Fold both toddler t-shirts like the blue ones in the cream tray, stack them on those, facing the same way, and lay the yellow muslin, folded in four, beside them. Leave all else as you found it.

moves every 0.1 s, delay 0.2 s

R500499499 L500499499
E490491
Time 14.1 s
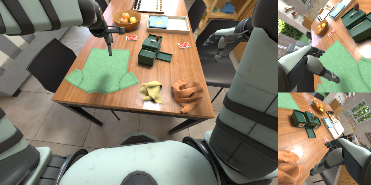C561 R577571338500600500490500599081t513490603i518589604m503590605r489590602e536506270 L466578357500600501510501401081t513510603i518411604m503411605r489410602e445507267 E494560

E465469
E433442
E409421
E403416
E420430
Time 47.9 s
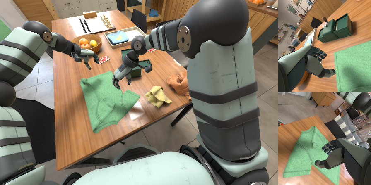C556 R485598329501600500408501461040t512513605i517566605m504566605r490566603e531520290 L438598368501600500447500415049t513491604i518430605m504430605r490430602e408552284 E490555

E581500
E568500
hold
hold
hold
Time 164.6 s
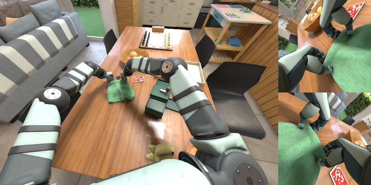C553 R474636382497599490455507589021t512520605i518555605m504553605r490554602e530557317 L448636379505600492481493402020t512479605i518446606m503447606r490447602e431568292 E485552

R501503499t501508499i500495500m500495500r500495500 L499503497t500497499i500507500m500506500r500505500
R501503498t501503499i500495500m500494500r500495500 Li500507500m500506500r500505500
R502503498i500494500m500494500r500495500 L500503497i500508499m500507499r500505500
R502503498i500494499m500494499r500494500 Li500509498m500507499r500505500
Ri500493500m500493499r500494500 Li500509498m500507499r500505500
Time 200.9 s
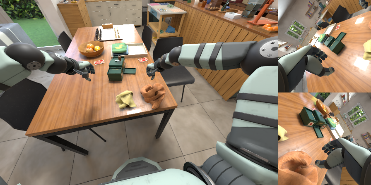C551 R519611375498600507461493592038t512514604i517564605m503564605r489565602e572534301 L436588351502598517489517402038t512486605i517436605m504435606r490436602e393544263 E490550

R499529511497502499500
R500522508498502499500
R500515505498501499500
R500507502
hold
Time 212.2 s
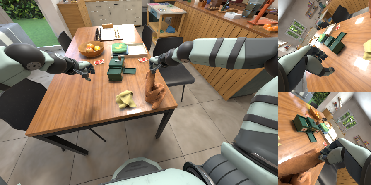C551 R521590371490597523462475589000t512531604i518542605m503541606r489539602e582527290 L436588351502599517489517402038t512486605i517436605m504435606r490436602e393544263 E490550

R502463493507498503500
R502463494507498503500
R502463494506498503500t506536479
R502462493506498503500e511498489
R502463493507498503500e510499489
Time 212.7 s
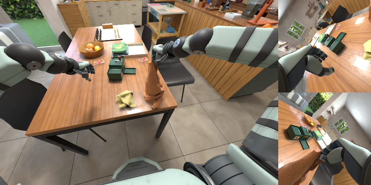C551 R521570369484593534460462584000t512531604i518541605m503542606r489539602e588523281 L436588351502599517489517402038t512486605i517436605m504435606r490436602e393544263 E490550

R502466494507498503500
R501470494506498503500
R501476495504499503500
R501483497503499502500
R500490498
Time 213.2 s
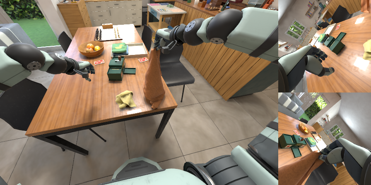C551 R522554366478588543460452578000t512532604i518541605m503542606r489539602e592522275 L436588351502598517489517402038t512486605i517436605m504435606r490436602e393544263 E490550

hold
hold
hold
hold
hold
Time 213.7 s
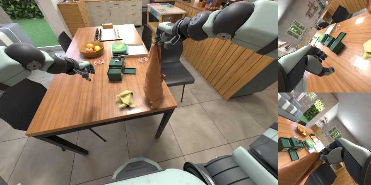C551 R522551366476587544460450577000t512532604i518541605m503542606r489539602e592522275 L436588351502599517489517402038t512486605i517436605m504435606r490436602e393544263 E490550

hold
hold
R500497499 L500497499
R500493499e499495502 L500493499e501494502
R500488498e500488502 L500488499e501488502
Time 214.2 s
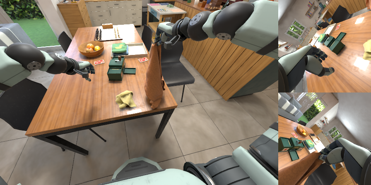C551 R522551366476587544460450577000t512532604i518541605m503542606r489539602e592522275 L436588351502599517489517402038t512486605i517436605m504435606r490436602e393544263 E490550

R501483498e500483502 L500483499e500483502
R501479498e499480502 L500479498e501480501
R500474499e498478501 L500474499e502477501
R500473499e497478501 L500474499e502477501
R500476499e498479501 L500477499e501479502
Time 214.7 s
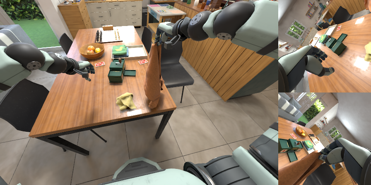C551 R522550366476587544460450577000t512532604i518541605m503542606r489539602e592522275 L436588351502599517489517402038t512486605i517436605m504435606r490436602e393543263 E490550

R500478499e499479502 L500478499e501480502
R500479499e499479502 L500479499e501480502
R500479499e499479501 L500478499e501479501
R500478498e498479501 L500477499e501479501
R500478498e499480501 L501479498e501480502
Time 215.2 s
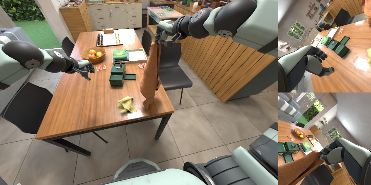C551 R522550366476587544460450577000t512532604i518541605m503542606r489539602e592521274 L436587351502599517489517402038t512486605i517436605m504435606r490436602e393543263 E490550

R500479498e499480502 L501480498e501481502
R500479499e499480502 L500479499e501480502
R501480499e499480502 L500480499e501480501
R500480499e499480502 L500480499e501480501
R500479498e499479502 L500479499e501480502
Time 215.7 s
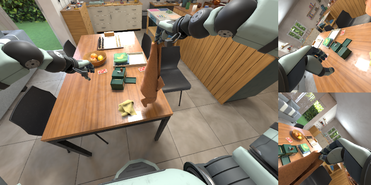C551 R522549366476587544460450577000t512532604i518541605m503542606r489539602e592520274 L436587351502598517489517402038t512486605i517436605m504435606r490436602e394542263 E490550

R500479498e499479502 L500479499e500480502
R501477499e499478502 L500478498e501479501
R500477499e498479502 L500477498e501479501
R500478498e498479502 L500478499e501480502
R500479498e499479502 L500478499e501480502
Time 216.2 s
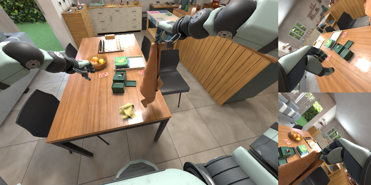C551 R522549366476587544460450577000t512532604i518541605m503542606r489539602e592521274 L436587351502599517489517402038t512486605i517436605m504435606r490436602e393543263 E490550

R500479499e499479502 L500480499e501479502
R500483499e500481503 L500483499e500481502
R500489498e500486503 L501489498e500487502
R501494498e500493502 L501494498e500494502
hold
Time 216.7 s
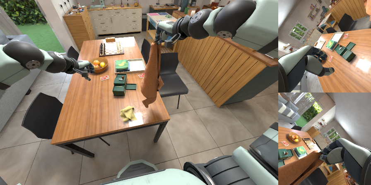C551 R522551366477587544460450577000t512532604i518541605m503542606r489539602e592522275 L436588351502598517489517402038t512486605i517436605m504435606r490436602e393544263 E490550

R500499499
L500499499
hold
hold
hold
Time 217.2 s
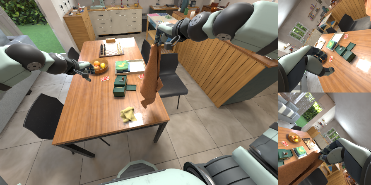C551 R522551366476587544460450577000t512532604i518541605m503542606r489539602e592522275 L436589351502599517489517402038t512486605i517436605m504435606r490436602e393544263 E490550

hold
hold
hold
hold
hold
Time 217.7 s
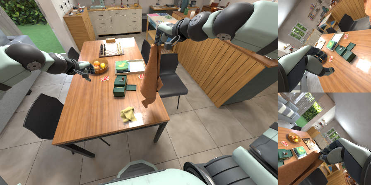C551 R522551366476587544460450577000t512532604i518541605m503542606r489539602e592522275 L436589351502598517489517402038t512486605i517436605m504435606r490436602e393544263 E490550

hold
R494499497501499500500
R487499496502498501500
R479499495503497502500
R474499494503497502500
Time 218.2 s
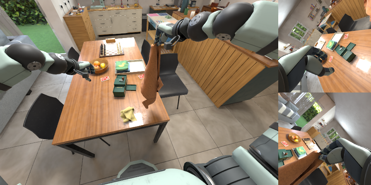C551 R520551366476586545459449576000t512532604i518541605m503542606r489539602e591522275 L436589351502598517489517402038t512486605i517436605m504435606r490436602e393544263 E490550

R472499494503496502500
R472499494504496502500
R473499494504496502500
R473499494504496502500
R473500493503495503500
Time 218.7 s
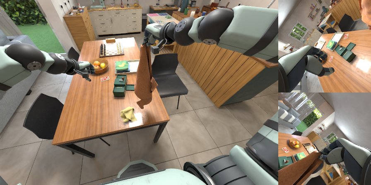C551 R506551364470582548457443570000t511532604i518541605m503542606r489539602e586520278 L436589351502599517489517402038t512486605i517436605m504435606r490436602e393544263 E490550

R474500494503495503500
R475499494503496502500
R478499495503497502500
R483499495503498502500
R489499497502498501500
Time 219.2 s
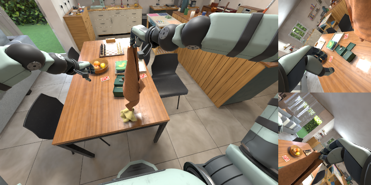C551 R492551361463578550454438563000t511532604i518541605m503542606r489539602e579519282 L436589351502599517489517402038t512486605i517436605m504435606r490436602e393544263 E490550

R494499497
hold
hold
hold
hold
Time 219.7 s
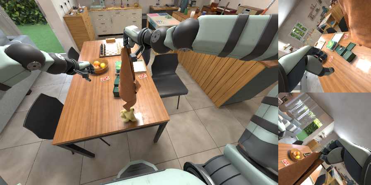C551 R487551360461577551453436561000t511532604i518541605m503542606r489539602e577518283 L436589351502598517489517402038t512486605i517436605m504435606r490436602e393544263 E490550

hold
hold
hold
hold
E507497
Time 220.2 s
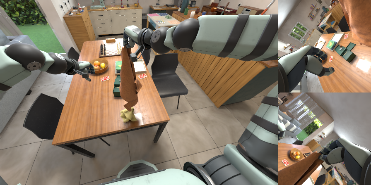C551 R487551360461577551453436561000t511532604i518541605m503542606r489539602e577518283 L436589351502598517489517402038t512486605i517436605m504435606r490436602e393544263 E490550

E523489
E539481
E542479
hold
hold
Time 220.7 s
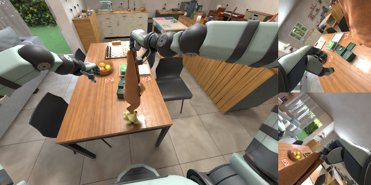C548 R500552361466577555459436565000t511532604i518541605m503542606r489539602e582519275 L448590356504598517479517404038t512486605i517436605m504435606r490436602e397545273 E496547

hold
hold
hold
hold
hold
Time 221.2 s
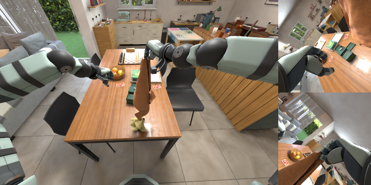C546 R510553360471577557464436568000t511532604i518541605m503542606r489539602e585520268 L458590360505598517472517405038t512486605i517436605m504435606r490436602e401546280 E500545

hold
hold
hold
hold
hold
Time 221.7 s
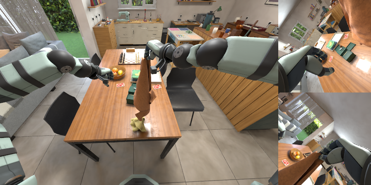C546 R510553360471577557464436568000t511532604i518541605m503542606r489539602e585520268 L458590360505598517472517405038t512486605i517436605m504435606r490436602e401546280 E500545

hold
hold
hold
R501499498500498500500 L500500499499501498500t500502500i500497501m500498500r500497500
R501499498499496499500 L500501499498501496500t500506500i500494501m500494500r500494500
R501499497499493498500 L500503500497502493500t500507500i500493500m500493500r500492500
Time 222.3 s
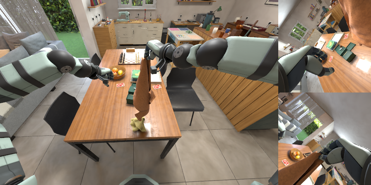C546 R510553360470577557464436567000t511532604i518541605m503542606r489539602e585520268 L458590360506599516472517406038t512486605i517435605m504435606r490435602e401546280 E500545

R500499496499491498500 L500504500497503492500t500506500
R500499496499491498500 L500505500496503491500
R501499496499491498500 L500505500496503491500
R501499496499491498500 L500504500496503491500
R500499496499491498500 L500505500496503491500
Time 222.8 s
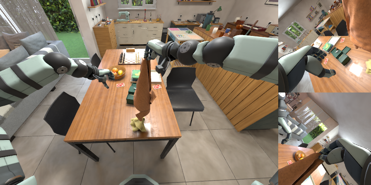C546 R510553358465579550451439563000t511533604i518541605m503541606r489539602e589523268 L458593360521597509470515406052t512493605i517429605m504428606r490427602e397551280 E500545

R500499497499491498500 L500505500496503491500
R501499497499491497500 L500505500495503491500
R500499496499490497500 L500504500495502491500
R500498496499490497500 L500505500496502491500
R500499496499491498500 L500505500496502491500
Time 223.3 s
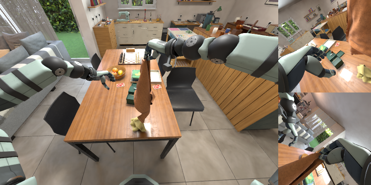C546 R510553357461582542439443554000t512533604i518541605m503541606r489539602e591525270 L459596360537593499467512406052t512493605i517428605m504428606r490427602e395556280 E500545

R500499496500491498500 L500505500496503491500
R501499496500491497500 L500505500496503491500
R501499496500491497500 L500505500495502491500
R500499496500491497500 L500505500495502491500
R500499496500491497500 L501505500495502491500
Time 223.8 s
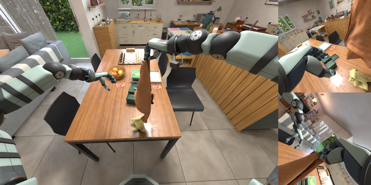C546 R510553355459584534426447542000t512533604i518541605m503541606r489539602e591526272 L459599361553584489465510407052t512493605i517428605m504428606r490427602e394561280 E500545

R500499496500491498500 L501505500495502491500
R500499497500491498500 L501505500496503491500
R500499496500490497500 L501505500496503491500
R501499496500490497500 L500506500495502491500
R501499496500491498500 L500506500495502492500
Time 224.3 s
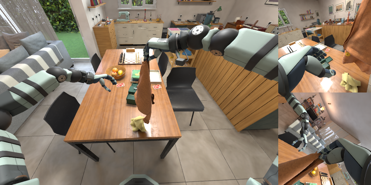C546 R509553354458587527418451528000t512533604i518541605m503541606r489539602e589528275 L459602361566573479462508408052t512493605i517428605m504428606r490427602e394566282 E500545

R500499496501491497500i497478488 L501505500495502492500
R500499496501491497500 L501504500495502491500
R500499496501491498500 L501506500495502491500
R500499496501490498500 L501506500495502491500
R500499496501490497500 L501506500495502492500
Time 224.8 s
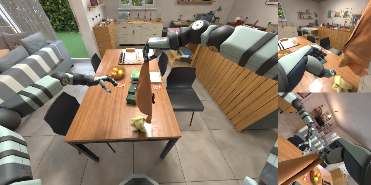C546 R509552352458588521412455513000t512533604i518541605m503541606r489539602e587529278 L460605362575559470459506409052t512493605i517428605m504428606r490427602e395571284 E500545

R500499496501491497500 L501505500495501492500
R501499496501491498500 L501505499495501491500
R501499496501490498500 L501506499495502491500
R500499496502490497500 L501506500495502492500
R500500496502491497500 L501506500494502492500
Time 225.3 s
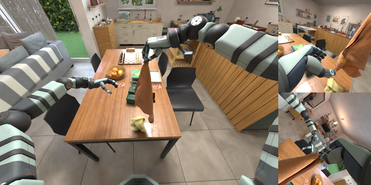C546 R509552351459590515409459496000t511534604i518541605m503541606r489539602e584531282 L460608362582543463457504410052t512493605i517428605m504428606r490427602e397578286 E500545

R500500496501491498500 L501505500494501491500
R500499496501491498500 L501505500495501492500
R501499496502491498500 L501505500495501492500
R501499496502491498500 L502505499495502492500
R500500496502492499500 L502505499495501493500
